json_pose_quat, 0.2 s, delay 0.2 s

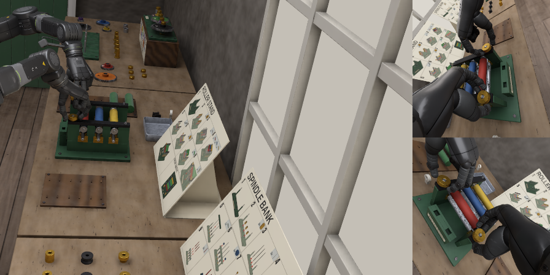R 523 -85 139, 1 -2 -100, 90 44 0, 32, tips 14 23 124, 24 70 125, 6 70 125, -10 43 57, -22 41 51. L 524 70 138, 0 0 -100, -44 90 0, 32, tips 15 -23 125, 24 -71 125, 6 -71 125, -10 -42 58, -22 -41 52. Base. Camera 559 -1701 918, 22 87 -45, 97 -17 15
{"right": {"position": [0.523, -0.085, 0.139], "rotation": [0.007, 0.530, 0.848, -0.005], "gripper": 0.032, "thumb": [0.014, 0.023, 0.124], "index": [0.024, 0.070, 0.125], "middle": [0.006, 0.070, 0.125], "ring": [-0.010, 0.043, 0.057], "little": [-0.022, 0.041, 0.051]}, "left": {"position": [0.524, 0.070, 0.138], "rotation": [0.001, 0.225, -0.974, -0.001], "gripper": 0.032, "thumb": [0.015, -0.023, 0.125], "index": [0.024, -0.071, 0.125], "middle": [0.006, -0.071, 0.125], "ring": [-0.010, -0.042, 0.058], "little": [-0.022, -0.041, 0.052]}, "base": [0.000, 0.000, 0.000]}

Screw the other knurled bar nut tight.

{"right": {"position": [0.525, -0.086, 0.138], "rotation": [0.004, 0.183, 0.983, -0.006], "gripper": 0.033, "thumb": [0.014, 0.022, 0.124], "ring": [-0.010, 0.039, 0.064], "little": [-0.021, 0.039, 0.056]}, "left": {"position": [0.525, 0.070, 0.137], "rotation": [0.003, 0.563, -0.826, 0.000], "gripper": 0.033, "thumb": [0.015, -0.024, 0.125], "index": [0.024, -0.070, 0.125], "middle": [0.006, -0.070, 0.125], "ring": [-0.010, -0.041, 0.064], "little": [-0.021, -0.039, 0.057]}}
